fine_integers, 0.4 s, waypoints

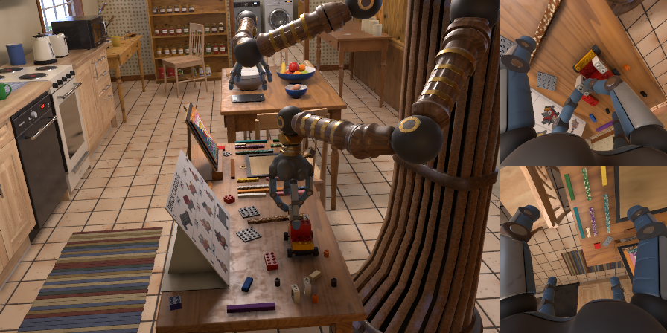R 259 -852 1074, 0 0 -100, 98 18 0, 195, tips 0 -110 179, 109 0 179, 0 109 179, -109 0 179. L 521 24 890, 1 0 -100, -93 36 -1, 10, tips 0 15 178, 115 0 177, 0 -15 178, -115 0 177. Base. Camera 1150 1199 1598, -36 -85 -39, -91 41 -4
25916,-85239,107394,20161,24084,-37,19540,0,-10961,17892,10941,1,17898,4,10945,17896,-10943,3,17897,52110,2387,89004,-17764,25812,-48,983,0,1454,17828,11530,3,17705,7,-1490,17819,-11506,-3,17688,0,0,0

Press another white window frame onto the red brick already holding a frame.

25926,-85209,107416,20159,24084,-39,19540,0,-10955,17894,10935,1,17900,4,10935,17900,-10935,3,17900,52094,2436,86631,-17662,25889,-28,0,0,260,17129,11521,3,17712,6,309,16747,-11514,-3,17681,-11,-10,-3
